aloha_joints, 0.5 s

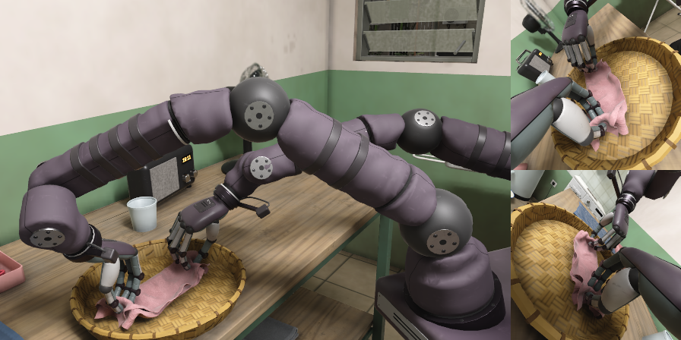R joints -49 85 42 51 -33 28 -39, 359 574 853, 11 29 -95, -34 91 24, 9, tips 15 29 140, 21 54 141, 4 53 141, -13 54 137, -28 55 122. L joints 64 30 -13 65 34 84 -123, 260 720 853, 0 0 -100, -76 65 0, 11, tips 15 -28 139, 21 -54 141, 4 -54 140, -13 -53 137, -28 -56 122. Torso joints 444. Camera -461 670 1339, 90 -28 -32, -30 -95 -3
[1.111, 0.526, -0.219, 1.136, 0.599, 1.466, -2.149, 0.10, 0.015, -0.028, 0.139, 0.021, -0.054, 0.141, 0.004, -0.054, 0.140, -0.013, -0.053, 0.137, -0.028, -0.056, 0.122, -0.852, 1.491, 0.730, 0.891, -0.581, 0.488, -0.683, 0.08, 0.015, 0.029, 0.140, 0.021, 0.054, 0.141, 0.004, 0.053, 0.141, -0.013, 0.054, 0.137, -0.028, 0.055, 0.122, 0.444]

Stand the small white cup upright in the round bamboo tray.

[1.068, 0.402, -0.216, 1.083, 0.579, 1.571, -1.986, 0.58, 0.016, 0.001, 0.139, 0.021, -0.088, 0.141, 0.004, -0.088, 0.140, -0.013, -0.085, 0.136, -0.027, -0.088, 0.120, -0.842, 1.323, 0.735, 0.945, -0.543, 0.590, -0.622, 0.35, 0.015, 0.013, 0.140, 0.021, 0.070, 0.140, 0.004, 0.069, 0.140, -0.012, 0.071, 0.136, -0.027, 0.072, 0.121, 0.444]
